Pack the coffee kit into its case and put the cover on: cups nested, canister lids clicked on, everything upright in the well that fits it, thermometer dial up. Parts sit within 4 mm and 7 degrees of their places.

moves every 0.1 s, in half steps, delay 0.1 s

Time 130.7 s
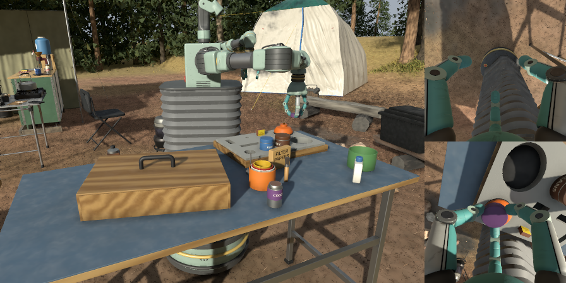C518 R592577580500600500407500462038t500472646i523513646m476513646e551512519 L557551741500600500596500472085t500551647i544474646m456475647e508510788

R436500373
R436500373
R437500372
R438500373500502500500
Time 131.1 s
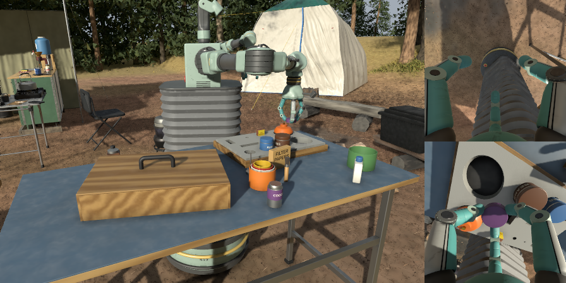C518 R582577559500600500407500463038t500472646i523513646m476513646e530513506 L557551741500600500596500472085t500551647i544474646m456475647e508510788

R438500373
R436500373
R437500372
R437500372
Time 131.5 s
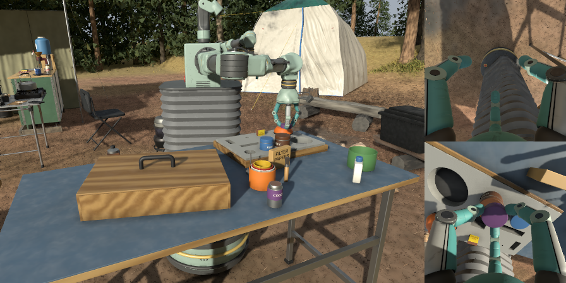C518 R573578540500600500407500464038t500472646i523513646m476513646e514515501 L557551741500600500596500472085t500551647i544474646m456475647e508510788

R438498373
R437498375
R437500375
R437500375498502501500e425516504
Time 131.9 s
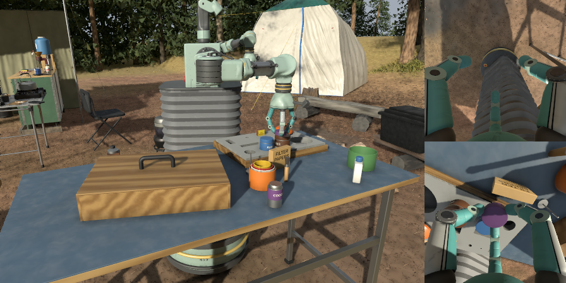C518 R561578515500600500407500464038t500472646i523513646m476513646e491519498 L557551741500600501596500472085t500551647i544474646m456475647e508510788

R437500375e433514505
R438500373e440514507
R437500375
R438500373
